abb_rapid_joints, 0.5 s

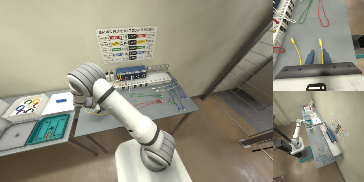R joints -44 46 100 -37 65 -21, 482 236 85, 11 -64 -76, -99 -4 -11, 28. Torso joints 566. Base. Head -17 47. Camera 0 127 747, 65 -20 -73, -29 -96 0
MoveAbsJ [-43.6,45.6,100.4,-36.5,65.1,-21.4], vmax, fine, tool0;
g_MoveTo 28.3;
Set_torso [566.1];
Set_base [0.0,0.0,0.0];
Set_head [-17.1,47.0];

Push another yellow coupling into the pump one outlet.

MoveAbsJ [-43.1,49.3,101.3,-38.5,65.8,-24.7], vmax, fine, tool0;
Set_base [-0.1,0.0,0.0];
Set_head [-17.1,46.8];
